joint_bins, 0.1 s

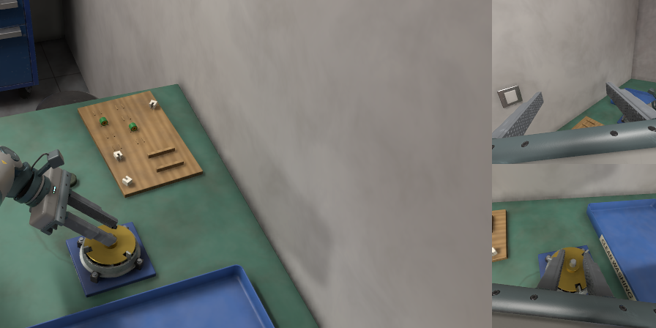R joints 64 85 -108 131 3 -72 -66, 470 -557 98, 62 -44 -65, -58 -82 0, 37. L joints 37 13 -17 138 -129 73 10, 559 -12 463, 55 -83 -7, -83 -55 6, 128. Torso joints 815. Camera 18 -1344 1222, 51 49 -71, 77 -63 12

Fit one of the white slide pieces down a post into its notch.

134 120 129 129 138 113 130 74 128 128 128 128 128 128 128 255 128
